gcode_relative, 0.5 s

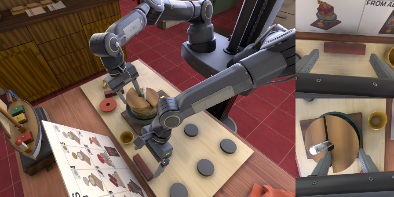R 621 4 169, -18 18 -97, 98 4 -18, 57. L 695 212 64, 39 0 -92, 1 -100 0, 110. Camera 807 416 640, -36 -57 -74, -82 57 -4

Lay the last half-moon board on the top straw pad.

T1 G91 G1 X-11.0 Y1.2 Z-12.3 A-0.4 B0.1 C-0.1 S47.5
T2 G91 G1 X12.4 Y-0.2 Z-29.4 A0.0 B0.0 C0.2 S110.0
